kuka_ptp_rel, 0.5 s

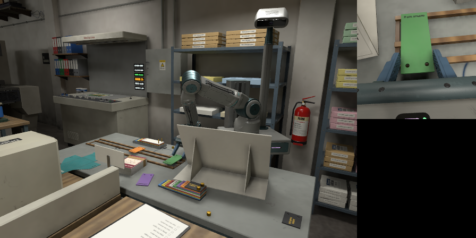R joints 73 62 -41 136 -64 -88 -172, 78 -401 32, 62 -48 -62, -61 -80 1, 57. Torso joints 614. Base. Camera 1346 -495 539, -97 7 -23, 7 100 1

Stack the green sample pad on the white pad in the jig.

PTP_REL {A1 0.87, A2 -6.63, A3 -1.82, A4 4.01, A5 12.10, A6 6.45, A7 11.80}
GRIP(45.4)
